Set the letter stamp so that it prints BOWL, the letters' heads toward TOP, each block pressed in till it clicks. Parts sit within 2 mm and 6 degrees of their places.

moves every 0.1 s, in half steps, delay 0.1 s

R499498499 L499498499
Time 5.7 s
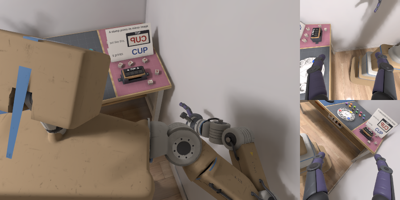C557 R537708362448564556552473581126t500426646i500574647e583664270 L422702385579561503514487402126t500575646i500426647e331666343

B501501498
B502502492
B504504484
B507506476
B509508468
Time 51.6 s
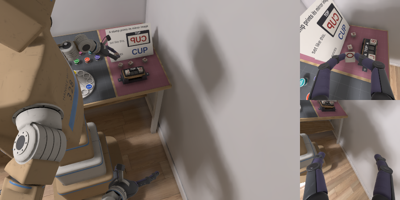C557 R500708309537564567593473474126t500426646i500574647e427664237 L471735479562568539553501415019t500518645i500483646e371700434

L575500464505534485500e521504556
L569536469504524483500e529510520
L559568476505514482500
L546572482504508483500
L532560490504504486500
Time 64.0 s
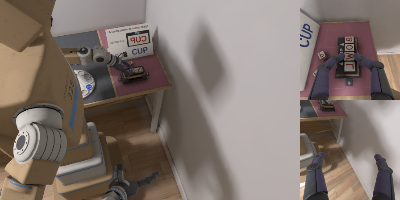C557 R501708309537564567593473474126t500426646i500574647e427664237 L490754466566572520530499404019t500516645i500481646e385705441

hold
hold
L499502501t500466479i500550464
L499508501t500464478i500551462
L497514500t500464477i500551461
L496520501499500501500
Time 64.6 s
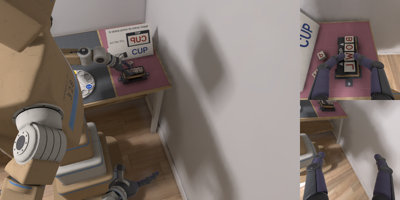C557 R500708309537564567593473474126t500426646i500574647e427664237 L490754466567571520530500404019t500516645i500481645e385705441

L496526501
L496530501
L496532501i500551463
hold
L497522503
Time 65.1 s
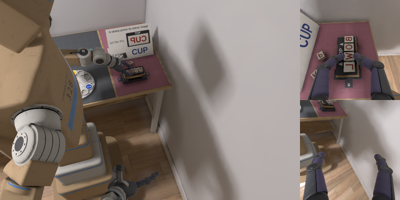C557 R500708308538564567593473474126t500426646i500574647e427664237 L491755466568570521530499404018t500515644i500481645e385705441

L497510503
L497500503
L497494503
L497492503
hold
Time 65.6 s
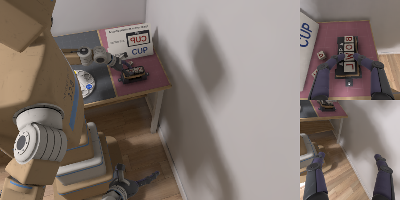C557 R501708309537565567593473474126t500426646i500574647e427664237 L490754466566572520530499404018t500516644i500481645e385705441

hold
hold
hold
L497498500
L497502500t500471484i500542475
Lt500490496i500516494
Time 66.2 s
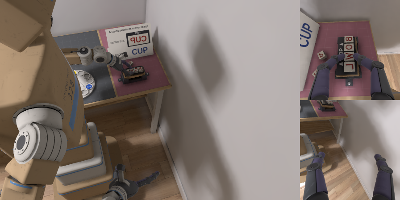C557 R501708309537564567593473474126t500426646i500574647e427664237 L490754466566572520530499405018t500516644i500481645e385705440

Lt500501500i500499500
Lt500503500i500497500
Lt500504500i500496500
Lt500508500i500494500
Lt500507501i500495501
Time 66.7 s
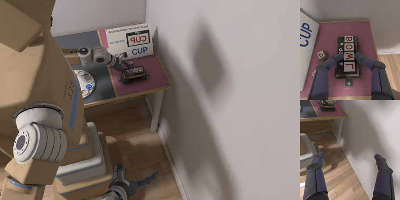C557 R501708309537564567593473474126t500426646i500574647e427664237 L490754466566572520530499405026t500520645i500477646e385705440

Lt500505501i500498501
hold
hold
L499484501e497498508
L496468501t500506500i500494500
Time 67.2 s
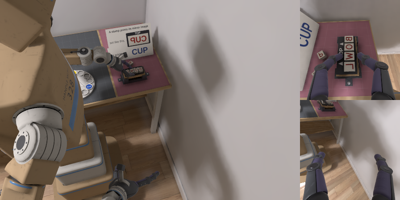C557 R501708309537564567593473474126t500426646i500574647e427664237 L490754466566572520530499404037t500527646i500473647e385705440

L482458498t500510500i500491500
L465452491t500508500
L447446486i500495500
L433442483
L432444481
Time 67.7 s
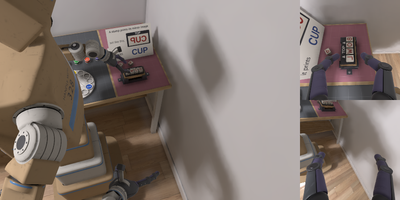C557 R501708309537564567593473474126t500426646i500574647e427664237 L481741463566572520530499405055t500536646i500465647e377702440

L439450483
L465470491
L487488498
hold
hold
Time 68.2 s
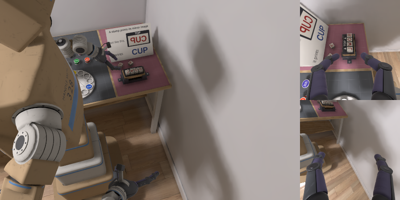C557 R500708309537564567593473474126t500426646i500574647e427664237 L471733460566572520530499404055t500536646i500464647e365697438

hold
hold
hold
hold
hold
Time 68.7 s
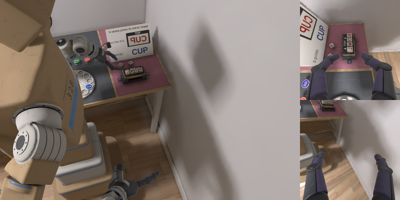C557 R500708309537564567593473474126t500426646i500574647e427664237 L471733460566572520530499404055t500536646i500464647e365697437

hold
hold
hold
hold
hold
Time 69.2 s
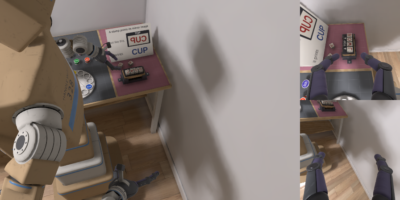C557 R500708309537564567593473474126t500426646i500574647e427664237 L471733460566572520530499404055t500536646i500464647e366697437

done
